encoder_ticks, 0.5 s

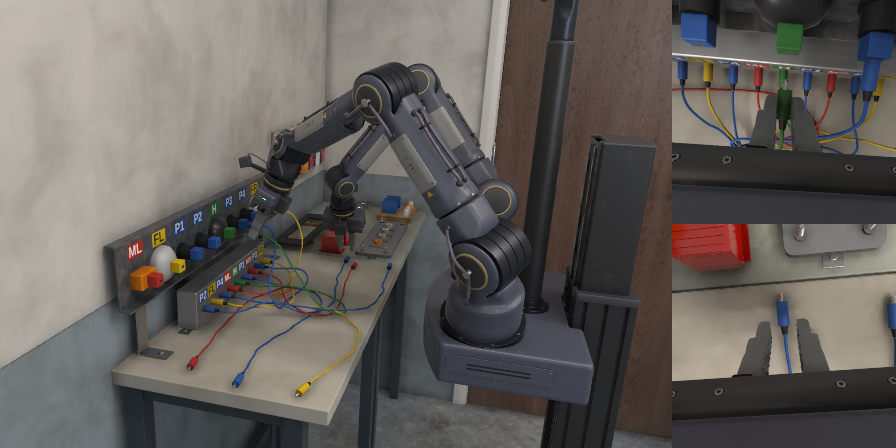R joints -7 37 -13 108 -53 48 128, 446 -318 57, 0 -41 -91, -100 0 0, 24. L joints -31 45 -4 81 -36 46 47, 587 3 173, 41 0 -91, 0 -100 0, 12. Torso joints 515. Base. Camera 81 1189 571, 24 -93 -28, -96 -26 3
1967,2464,1905,3272,1441,2597,3503,24,1698,2561,2000,2967,1640,2577,2587,12,515,0,0,2048

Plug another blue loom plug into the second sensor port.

1993,2474,1913,3268,1426,2584,3499,24,1714,2586,2007,2920,1648,2591,2562,0,515,0,0,2048
